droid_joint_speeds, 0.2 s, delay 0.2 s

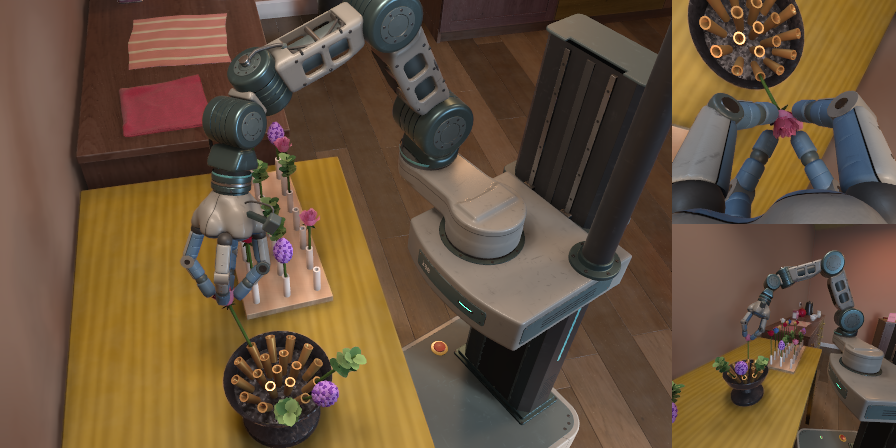R joints 89 -83 19 97 -29 41 51, 539 -82 1020, 34 33 -88, 82 -57 10, 26, tips 0 -21 157, 25 0 157, 0 24 157, -22 0 157. Torso joints 593. Base. Camera 771 571 1847, -39 -58 -71, -83 56 0

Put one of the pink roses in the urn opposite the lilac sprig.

[0.00, 0.00, -0.01, -0.01, -0.01, 0.01, 0.01, 0.93, 0.000, -0.012, 0.006, 0.026, 0.000, 0.011, 0.000, 0.026, 0.010, -0.030, 0.000, 0.015, 0.000, 0.000, 0.000, 0.00]
